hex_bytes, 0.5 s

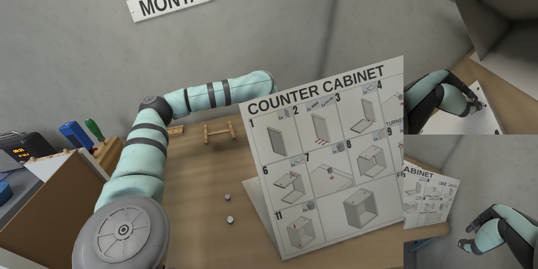R 316 5 21, 0 100 0, 71 0 70, 9, tips 13 24 105, 13 55 106, 5 37 63. L 221 336 406, 2 100 -7, -100 2 -6, 0, tips 13 -30 105, 13 -47 106, 5 -37 61. Base. Head 56 26. Camera 387, -13 55 82, 98 22 0

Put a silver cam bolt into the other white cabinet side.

7FE7FB7FE800800800E3D8008008008008008008008008008127FA824800800800FE8800800800800800800800800800800800800800800
